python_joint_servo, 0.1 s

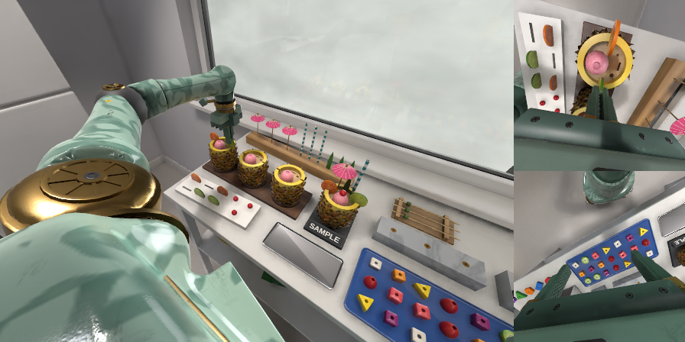R joints 108 45 -94 124 -114 108 -136, 375 -165 251, 0 1 -100, 0 100 1, 110. L joints 76 81 -73 73 120 -103 -51, 414 616 158, 1 0 -100, 96 27 1, 3. Torso joints 365. Base. Head 52 42. Camera 108 66 568, 46 58 -68, 78 -62 0
right.servo_j([1.893, 0.792, -1.633, 2.171, -1.991, 1.888, -2.373])
right.gripper.move(0.110)
left.servo_j([1.321, 1.413, -1.279, 1.275, 2.097, -1.799, -0.883])
left.gripper.move(0.003)
torso.move(0.365)
base.move(0.000, 0.000, 0.000)
head.move(0.901, 0.741)

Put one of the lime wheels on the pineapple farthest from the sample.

left.servo_j([1.313, 1.410, -1.281, 1.270, 2.092, -1.786, -0.890])
left.gripper.move(0.000)
head.move(0.899, 0.741)
